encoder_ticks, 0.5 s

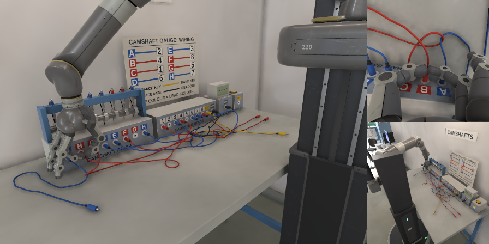R joints 72 77 20 61 -46 54 -58, 382 -606 900, -4 -3 -100, 100 -1 -4, 0, tips 0 -13 159, 30 95 176, 0 8 161, -30 95 176. Torso joints 988. Base. Camera 674 131 1255, -68 -66 -33, -69 73 -4
2863,2929,2281,2739,1520,2665,1389,0,0,-13,159,30,95,176,0,8,161,-30,95,176,988,0,0,2048

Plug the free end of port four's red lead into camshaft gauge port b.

2863,2917,2277,2760,1518,2645,1404,0,0,-5,153,30,95,176,0,-4,153,-30,95,176,988,0,0,2047
